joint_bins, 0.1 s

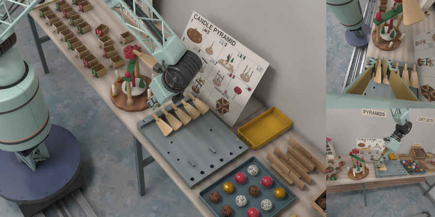R joints 82 40 95 13 70 21, 201 -658 113, 16 44 -89, 94 -34 0, 17. Torso joints 19. Base. Camera -647 -1267 1281, 54 37 -75, 56 -83 -1

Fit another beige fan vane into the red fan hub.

128 131 129 128 124 127 24 128 128 128 128
